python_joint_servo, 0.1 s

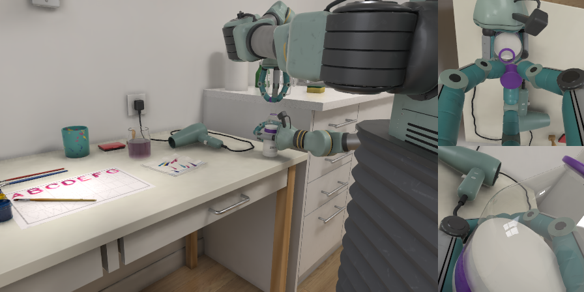R joints 59 -11 -80 41 -111 -14 -93, 684 260 71, 63 78 -1, 78 -63 0, 0, tips 0 -6 141, 5 2 141, -4 3 140. L joints 94 24 -74 57 -148 136 156, 629 218 196, -1 0 -100, -99 10 1, 17, tips 0 16 146, 13 -8 146, -16 -9 146. Torso joints 241. Camera -363 404 309, 96 -1 -27, -1 -100 1
right.servo_j([1.037, -0.184, -1.390, 0.716, -1.943, -0.249, -1.627])
right.gripper.move(0.000)
right.move_thumb(0.000, -0.006, 0.141)
right.move_index(0.005, 0.002, 0.141)
right.move_middle(-0.004, 0.003, 0.140)
left.servo_j([1.645, 0.413, -1.297, 0.993, -2.577, 2.379, 2.717])
left.gripper.move(0.017)
left.move_thumb(0.000, 0.016, 0.146)
left.move_index(0.013, -0.008, 0.146)
left.move_middle(-0.016, -0.009, 0.146)
torso.move(0.241)

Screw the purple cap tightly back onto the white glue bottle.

right.servo_j([1.034, -0.185, -1.401, 0.708, -1.946, -0.272, -1.609])
right.gripper.move(0.046)
right.move_thumb(0.000, 0.023, 0.118)
right.move_index(-0.032, -0.017, 0.099)
right.move_middle(0.030, -0.019, 0.100)
left.servo_j([1.639, 0.399, -1.291, 0.975, -2.583, 2.366, 2.729])
left.gripper.move(0.002)
left.move_thumb(0.000, 0.003, 0.139)
left.move_index(-0.005, 0.000, 0.135)
left.move_middle(0.003, 0.002, 0.134)
